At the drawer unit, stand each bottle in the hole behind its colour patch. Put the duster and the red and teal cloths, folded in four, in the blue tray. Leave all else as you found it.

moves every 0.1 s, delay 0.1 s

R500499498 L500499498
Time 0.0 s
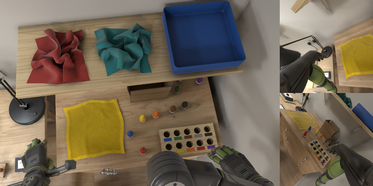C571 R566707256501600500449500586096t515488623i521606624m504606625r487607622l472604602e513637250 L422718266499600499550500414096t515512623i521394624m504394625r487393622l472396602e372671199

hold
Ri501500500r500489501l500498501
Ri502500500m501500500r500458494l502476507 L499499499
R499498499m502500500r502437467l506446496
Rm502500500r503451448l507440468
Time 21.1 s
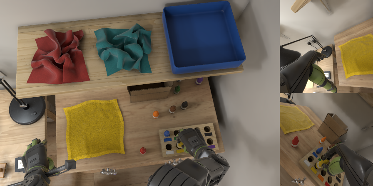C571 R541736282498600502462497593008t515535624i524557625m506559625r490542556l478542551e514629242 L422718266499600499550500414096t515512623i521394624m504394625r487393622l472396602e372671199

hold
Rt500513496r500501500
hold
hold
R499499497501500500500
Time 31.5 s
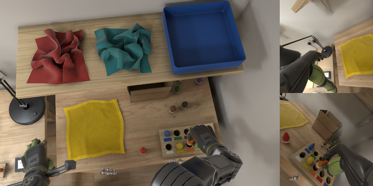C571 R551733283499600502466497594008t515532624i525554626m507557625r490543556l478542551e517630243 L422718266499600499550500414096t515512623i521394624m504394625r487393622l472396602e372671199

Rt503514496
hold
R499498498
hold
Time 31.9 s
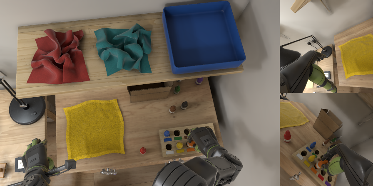C571 R551735283498600502466497594008t515532624i525554626m506557625r490543556l478542551e518631244 L422718266499600499550499414096t515512623i521394624m504394625r487393622l472396602e372671199

hold
hold
R500500499
R500501499501500500500
R500502499
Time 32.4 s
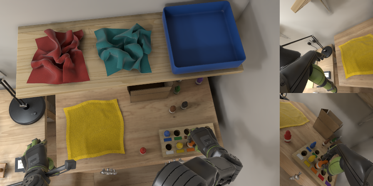C571 R551735282499600502466497594008t515532624i525554626m506557625r490543556l478542551e518631244 L422718266499600499550500414096t515512623i521394624m504394625r487393622l472396602e372671199

R500502499
R500503498501500499500
R499503498
R499504498500500500500
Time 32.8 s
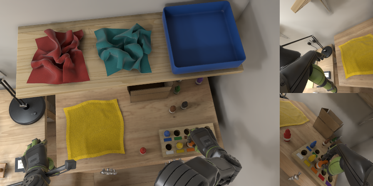C571 R551737282499600504466496594008t515532624i525554626m506557625r490543556l478542551e519632244 L422718266499600499550500414096t515512623i521394624m504394625r487393622l472396602e372671199

R500504499
R500504499
R499504499
R499504499
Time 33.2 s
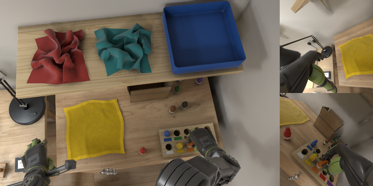C571 R551739282499600503466496594008t515532624i525554626m506557625r490543556l478542551e520633245 L422718266499600499550500414096t515512623i521394624m504394625r487393622l472396602e372671199

R500504498
R500504498
R500504499i496489496m500495498
R499504499
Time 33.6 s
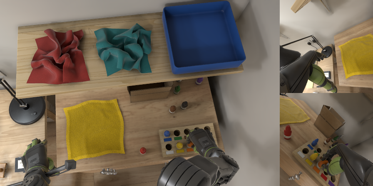C571 R551742282499600503466497594008t515532624i525554626m506557625r490543556l478542551e521634246 L422718266499600499550500414096t515512623i521394624m504394625r487393622l472396602e372671199

R499504499
R500504498
R500502498
hold
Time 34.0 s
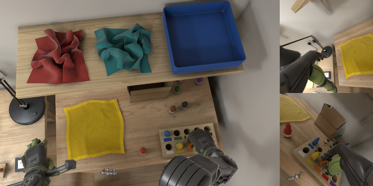C571 R551744282499600503466496594008t515532624i524555626m506557625r490543556l478542551e522636247 L422718266499600499550500414096t515512623i521394624m504394625r487393622l472396602e372671199

hold
Rt502508498i499494498m500498499
Rt500501500i500499500m500499500
Rt500498500i500502500m500502500
Rt500496500i500504500m500504500
R500500499t500491499i499512499m500510499r500499502l500499501
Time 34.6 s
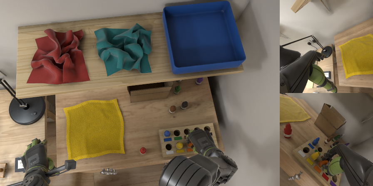C571 R551744282499600503466496594012t515530625i524556626m506558625r490543556l478542551e522636247 L422718266499600499550500414096t515512623i521394624m504394625r487393622l472396602e372671199

Rt500489499i499515499m500514499l500498504
Rt500495500i500512499m500510500r500498506l500499503
Ri500505500r500499504l501499505
hold
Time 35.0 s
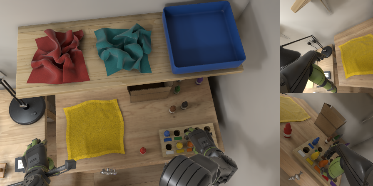C571 R551744282499600503466496594035t515521624i523571625m506572625r490541561l478540554e522636247 L422718266499600499550500414096t515512623i521394624m504394625r487393622l472396602e372671199

Rr500500502l500500503
Rr500500502l500500502
Rr500500502
Rr500500502l501500501
Rr500500502l501500501
hold
R499496499
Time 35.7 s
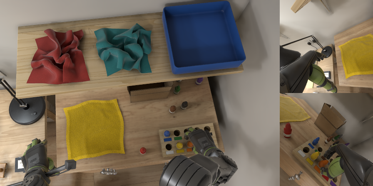C571 R551744282499600503466496594034t515522624i523571625m506572625r490541565l479540559e522636247 L422718266499600499550500414096t515512623i521394624m504394625r487393622l472396602e372671199

R499492499e501495496
R499487498e498492495
R500481498e493490494
R496478498
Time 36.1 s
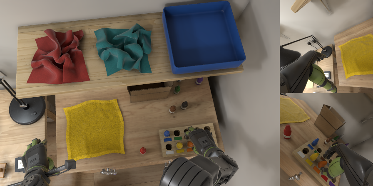C571 R551742282499600503466496594034t515522624i523571625m506572625r490541566l479539559e522634246 L422718266499600499550500414096t515512623i521394624m504394625r487393622l472396602e372671199

R488479497500499500500
R478484496500498500500
R468492494499497500500
R463497494499497500500
